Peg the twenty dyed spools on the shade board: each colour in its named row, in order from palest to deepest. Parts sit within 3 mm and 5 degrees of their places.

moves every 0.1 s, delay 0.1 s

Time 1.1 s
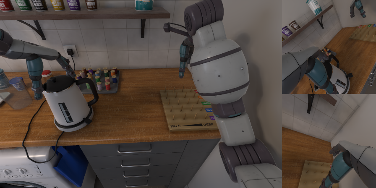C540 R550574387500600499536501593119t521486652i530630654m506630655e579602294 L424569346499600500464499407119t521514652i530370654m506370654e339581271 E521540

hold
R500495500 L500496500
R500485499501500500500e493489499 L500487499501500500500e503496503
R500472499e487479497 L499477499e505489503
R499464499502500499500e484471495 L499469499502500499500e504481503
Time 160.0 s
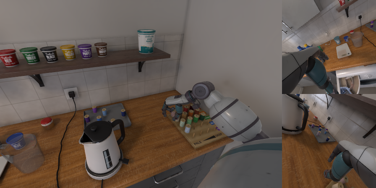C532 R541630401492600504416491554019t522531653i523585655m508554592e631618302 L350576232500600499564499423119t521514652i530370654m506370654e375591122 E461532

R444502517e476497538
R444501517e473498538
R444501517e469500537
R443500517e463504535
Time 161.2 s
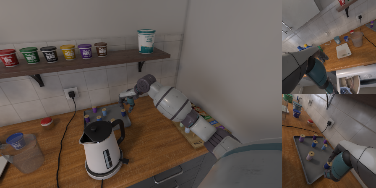C532 R474632421492600504416491554019t522531653i523585655m508554592e585620342 L350576232500600499564499423119t521514652i530370654m506370654e375591122 E461532

R443501517
R444502517
R445504516
R453507514
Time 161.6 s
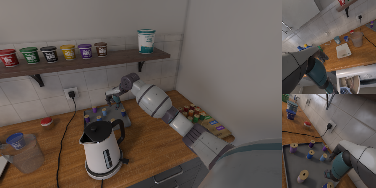C532 R452632428492600504416491554019t522531653i523585655m508554592e563620349 L350576232500600499564499423119t521514652i530370654m506370654e375591122 E461532

R465512510
R480512505
R492507502
hold
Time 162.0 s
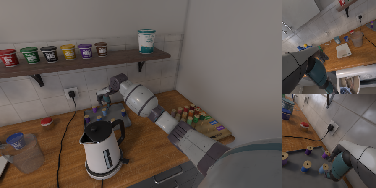C532 R437636433492600504416491554019t522531653i523585655m508554592e549619351 L350576232500600499564499423119t521514652i530370654m506370654e375591122 E461532

hold
hold
hold
hold
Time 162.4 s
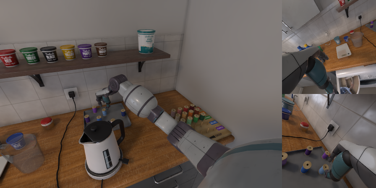C532 R437636433491600505416490554019t522531653i523585655m508554592e548619351 L350576232500600499564499423119t521514652i530370654m506370654e375591122 E461532

R499503501
R498507501
R498513501
R499517500
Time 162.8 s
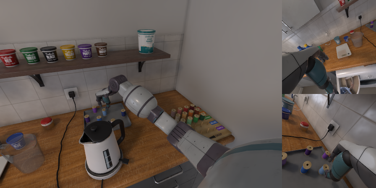C532 R436638433491600504416490554019t522531653i523585655m508554592e548619351 L350576232500600499564499423119t521514652i530370654m506370654e375591122 E461532

R499517500
R500513500
R500506500
R500502500
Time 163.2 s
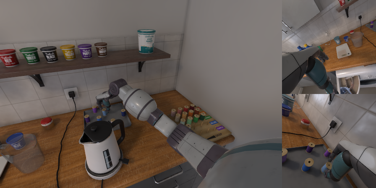C532 R436644433491600504416490554019t522531653i523585655m508554592e548621349 L350576232500600499564499423119t521514652i530370654m506370654e375591122 E461532

hold
hold
Rt499501500i500497500
Rt500505500i501494500
Ri501494500
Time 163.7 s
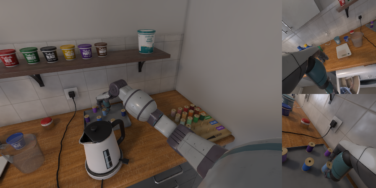C532 R436645433491600505416490554018t521531653i523584655m508554592e548622349 L350576232500600499564499423119t521514652i530370654m506370654e375591122 E461532

Rt500504500i501494500
Rt500501500i500497499
R500497500t500504499i500494498m500500499
R501483500t501509498i501491497m500499496
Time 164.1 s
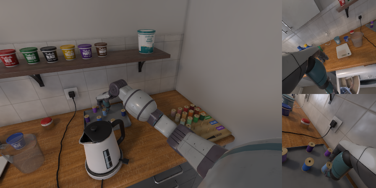C532 R436644433491600505416490554013t521533653i523580655m508555593e548622349 L350576232500600499564499423119t521514652i530370654m506370654e375591122 E461532

R503466500t501511497i502490497
R515459497500501500500t501511497m500500496
R530467492m500500496
R546481488i501490498m500500496
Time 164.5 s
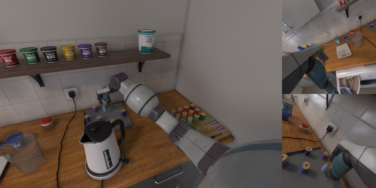C532 R440632432491600505417490554011t522535653i524579654m508554588e550618351 L350576232500600499564499423119t521514652i530370654m506370654e375591122 E461532

R554491487500501500500m500500496
R557498486499502500500
R557500485499502500500m500500496
R556499485499502499500e552501483
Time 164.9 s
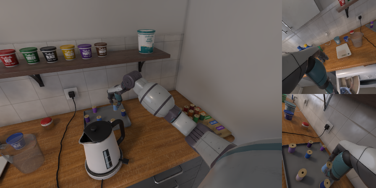C532 R460628427491599505418490556011t522535653i523579655m509554584e568619348 L350576232500600499564499423119t521514652i530370654m506370654e375591122 E461532

R557500485499502499500m500500496
R557500486499502499500
R558500486499503500500m500501498
R557499486499503500500
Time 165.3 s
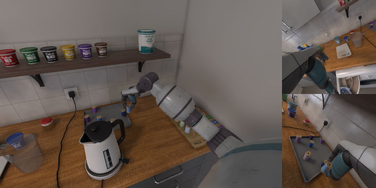C532 R483627421492599506419490558011t522535653i523579655m509554580e590619341 L350576232500600499564500423119t521514652i530370654m506370654e375591122 E461532

R557500485499503499500
R557499485499502499500e546491471
R557500485499502499500e542494468
R557499486499503500500e538497466
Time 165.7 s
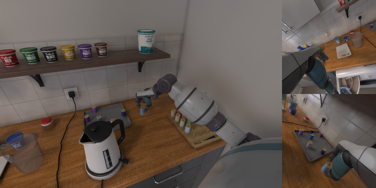C532 R506627416492599506422489562011t522535653i523579655m509555579e610615330 L350576232500600499564500423119t521514652i530370654m506370654e375591122 E461532

R557500486499503499500e534499465
R557499486499503499500
R557499486499503499500
R557501486499503499500
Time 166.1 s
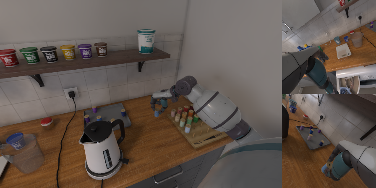C532 R529626410492599506424489565011t522535653i523579655m509555579e624615315 L350576232500600500564500423119t521514652i530370654m506370654e375591122 E461532

R557500486
R557499486499502499500
R558499486499503499500
R558500486
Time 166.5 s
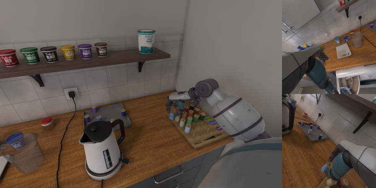C532 R551626404492599506427489567011t522535653i523579655m509555579e632619300 L350576232500600499564500423119t521514652i530370654m506370654e375591122 E461532

R557500486500502499500
R556501486500502499500
R553504487499502499500
R542509490
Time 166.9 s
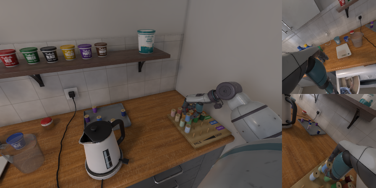C532 R574626398492599507428489569011t522535653i523579655m509555579e635622285 L350576232500600499564500423119t521514652i530370654m506370654e375591122 E461532

R527513494
R513510497
R505505499
hold
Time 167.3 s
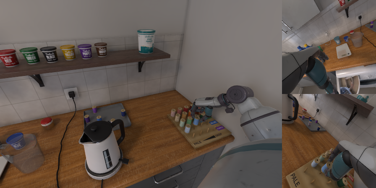C532 R583629396492599506429490570011t522535653i523579655m509555579e636623278 L350576232500600499564499423119t521514652i530370654m506370654e375591122 E461532

hold
R500501500
R499503500
R499505500
R500507500
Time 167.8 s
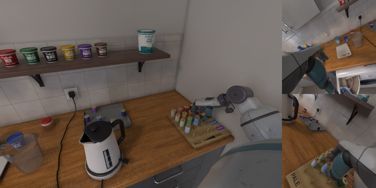C532 R583630396493600506429490570011t522535653i523579655m509555579e636623278 L350576232500600499564499423119t521514652i530370654m506370654e375591122 E461532

R500505500
hold
hold
hold
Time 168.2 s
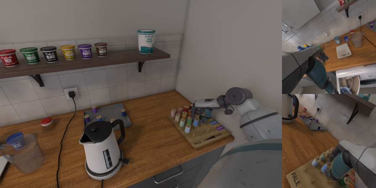C532 R583632396493600506429490570011t522535653i523579655m509555579e636624277 L350576232500600499564499423119t521514652i530370654m506370654e375591122 E461532

R500511500t500505499i501494499
R500521500t500501500i500499500
R500525500t500499500i500501500
R500519500t500499500
R500511500t500499500i500501500
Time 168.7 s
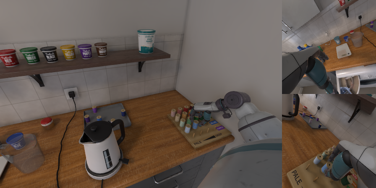C532 R583639396493600506429490570014t522534653i523580655m509555579e634626274 L350576232500600499564499423119t521514652i530370654m506370654e375591122 E461532

R500505500t500499500
Rt500496500i499504500
R500500500
Rt500498500m500499503
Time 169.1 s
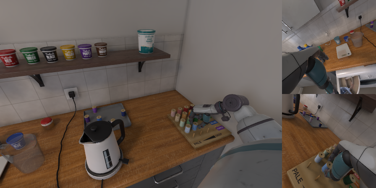C532 R583641396493600506429490570016t522532653i523582655m509555579e634626274 L350576232500600499564499423119t521514652i530370654m506370654e375591122 E461532

R500499500i500502499m500500507
R500488500t500501500m500500507
R498473500m500500504
R486469502500499500500m500498505
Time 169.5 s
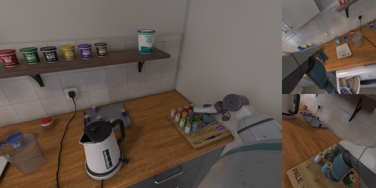C532 R583640396493600506429490570019t522530653i523585655m509555585e634626274 L350576232500600499564499423119t521514652i530370654m506370654e375591122 E461532

R470476503500498500500m500498505
R456487505499497499500
R447495507499495499500m500500503
R443500508500494499500m500501502
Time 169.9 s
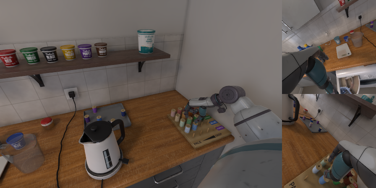C532 R573630397493600506427491568018t522531653i523586654m509553590e635622283 L350576232500600499564499423119t521514652i530370654m506370654e375591122 E461532

R443502507500494500500
R442501506500494500500m500501501e488496534
R442501506500493500500m500501501
R442501507500492500500
